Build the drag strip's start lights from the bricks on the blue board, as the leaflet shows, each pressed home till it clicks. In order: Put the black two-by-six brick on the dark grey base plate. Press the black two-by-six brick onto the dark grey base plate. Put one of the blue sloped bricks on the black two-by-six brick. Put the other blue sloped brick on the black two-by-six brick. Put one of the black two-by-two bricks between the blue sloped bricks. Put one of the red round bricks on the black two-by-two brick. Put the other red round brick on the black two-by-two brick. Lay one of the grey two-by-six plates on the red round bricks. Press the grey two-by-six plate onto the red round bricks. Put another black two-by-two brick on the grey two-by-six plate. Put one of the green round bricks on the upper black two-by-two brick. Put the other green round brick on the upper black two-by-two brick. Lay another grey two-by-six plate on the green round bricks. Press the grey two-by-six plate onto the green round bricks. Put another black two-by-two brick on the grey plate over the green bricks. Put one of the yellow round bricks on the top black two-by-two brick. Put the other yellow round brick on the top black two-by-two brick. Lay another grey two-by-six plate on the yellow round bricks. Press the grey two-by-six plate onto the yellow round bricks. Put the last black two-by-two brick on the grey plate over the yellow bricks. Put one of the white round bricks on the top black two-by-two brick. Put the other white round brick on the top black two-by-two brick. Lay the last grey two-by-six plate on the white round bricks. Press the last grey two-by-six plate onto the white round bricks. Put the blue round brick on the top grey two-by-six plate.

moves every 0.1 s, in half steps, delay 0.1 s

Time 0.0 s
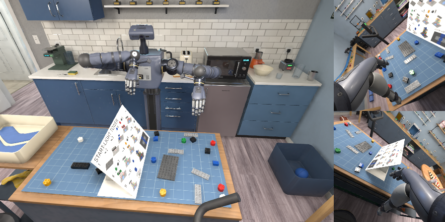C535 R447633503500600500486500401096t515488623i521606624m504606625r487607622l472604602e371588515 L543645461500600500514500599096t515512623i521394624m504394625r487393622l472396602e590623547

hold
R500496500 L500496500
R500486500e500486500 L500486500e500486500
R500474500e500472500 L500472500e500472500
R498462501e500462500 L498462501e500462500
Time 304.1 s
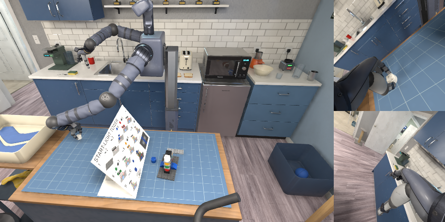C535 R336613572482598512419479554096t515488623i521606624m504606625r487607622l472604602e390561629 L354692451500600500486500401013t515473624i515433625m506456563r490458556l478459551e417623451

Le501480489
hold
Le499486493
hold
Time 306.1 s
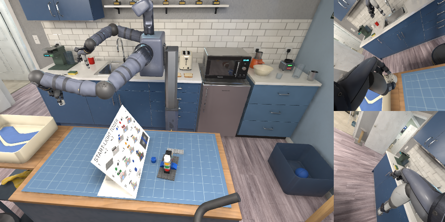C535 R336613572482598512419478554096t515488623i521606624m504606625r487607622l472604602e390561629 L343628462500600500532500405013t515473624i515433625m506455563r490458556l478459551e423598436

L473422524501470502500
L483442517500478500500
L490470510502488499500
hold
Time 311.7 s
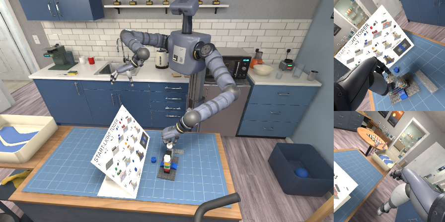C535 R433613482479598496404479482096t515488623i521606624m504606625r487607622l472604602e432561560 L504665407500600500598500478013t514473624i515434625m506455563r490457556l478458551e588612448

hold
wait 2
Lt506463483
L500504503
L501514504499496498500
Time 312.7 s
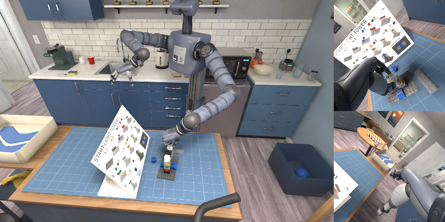C535 R433613482479598496404478482096t515488623i521606624m504606625r487607622l472604602e432561560 L505670408501600500598499481013t515473624i515433625m506455563r490457556l478458551e588613449

L499508496
L499506498
L500506500
hold
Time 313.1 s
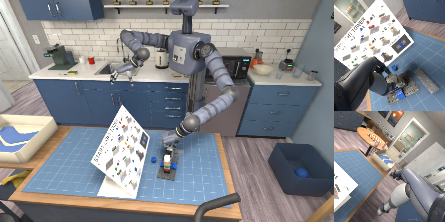C535 R433613482479598496404479482096t515488623i521606624m504606625r487607622l472604602e432561560 L504672407501600500598499480013t515473624i515434625m506455563r490457556l478458551e587615449

hold
hold
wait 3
L500508500
L500516500
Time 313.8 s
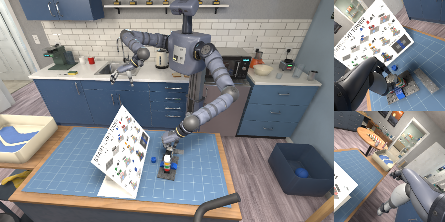C535 R433613482479598496404478482096t515488623i521606624m504606625r487607622l472604602e432561560 L504672407501600500598499480013t515473624i515433625m506455563r490457556l478458551e587615449

L500522497
L500528497500500500500
L500526497
L500522497
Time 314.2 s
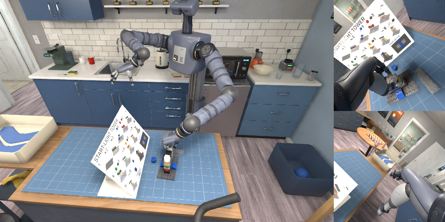C535 R433613482479598496404478482096t515488623i521606624m504606625r487607622l472604602e432561560 L504673407500600499598500481014t515473624i515434625m506455563r490457556l478458551e586615449

L500514500
L501506502t503471490i505529489
L501504502t501490498i502510498
Lt500501500i499499500
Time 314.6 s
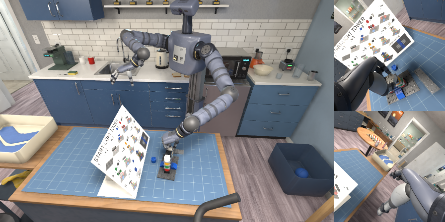C535 R433613482479598496404478482096t515488623i521606624m504606625r487607622l472604602e432561560 L504673407500600499598500481014t515473624i516434625m506455563r490457556l478458551e587615449

Lt499502500i498498500
Lt500503500i499497500
Lt500504500i500497500
Lt500507500i500493500m500501505r500501502l501502502
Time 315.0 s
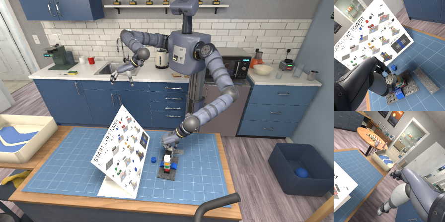C535 R433613482479598496404478482096t515488623i521606624m504606625r487607622l472604602e432561560 L504673407500600500598500481018t515476624i515431626m506455563r490457556l478458551e587615450

Lt500505500i500495500m500500506r500502506l500501503
Lm500500506r500501504l500501504
Lm500500506r500501503l500501503
Lm500501505r500500502l501502504
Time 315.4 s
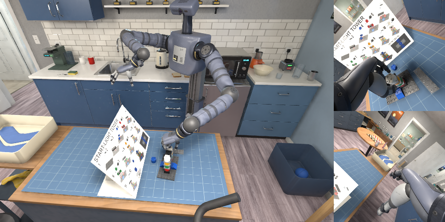C535 R433613482479598496404478482096t515488623i521606624m504606625r487607622l472604602e432561560 L504674407500600500598500481026t515482624i515425626m506456569r490459561l478459554e587615450

hold
Lm500500502r500500502l501501503
Lr500500502
Lr500500502
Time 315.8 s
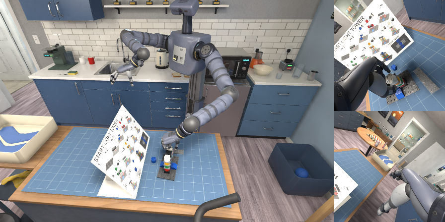C535 R433613482479598496404479482096t515488623i521606624m504606625r487607622l472604602e432561560 L504674407500600500598500481026t515482624i515425626m506457574r490459563l479461558e587615450

L500496500r500500502
L500482500
L498464501498498501500r500501501
L498442510488486504500
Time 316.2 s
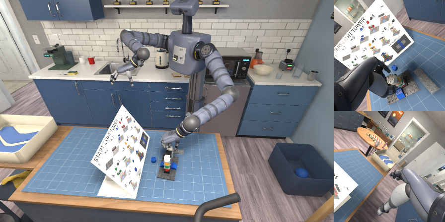C535 R433613482479598496404479482096t515488623i521606624m504606625r487607622l472604602e432561560 L504671407500600500598500481027t515482624i515425626m506457574r490459565l479461559e587615449

L494428521475474507500
L491428530465464508500l500499501
L489438537462460507500
L484442541465456508500
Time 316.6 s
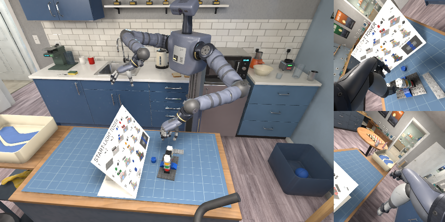C535 R433613482479598496404479482096t515488623i521606624m504606625r487607622l472604602e432561560 L503657410498598479600502501027t515482624i515425626m506457574r490460566l479461559e599607450

L482436535473442501500e491516502
L482426525482428497500e449546495
L492424512503416500500
L507424502525410508500
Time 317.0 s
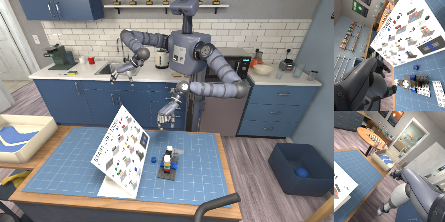C535 R433613482479598496404478482096t515488623i521606624m504606625r487607622l472604602e432561560 L500642417511593465589506544027t515482624i515425626m506457574r490460566l479461560e598608450

L534420501537426517500
L559414504537448524500
L569426506529472526500
L562446507518492522500
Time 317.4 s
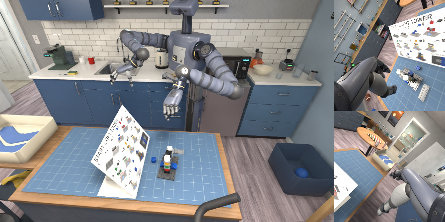C535 R432613482479598496404479482096t515488623i521606624m504606625r487607622l472604602e432561560 L508625418508600494558500582027t515482624i515425626m506457574r490460566l479461560e592609448

L538470505
L511488501503502503500
hold
L494502499
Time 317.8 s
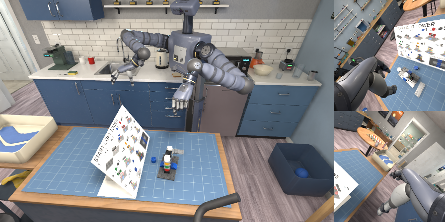C535 R433613482479598496404478482096t515488623i521606624m504606625r487607622l472604602e432561560 L515619419500600499557501582027t515482624i515425626m506457574r490460566l479461560e603602450

hold
Ri499500500m500496500
Ri497500500m500476497r500484501l500495502
Ri496500500m501449480r500456492l502471507
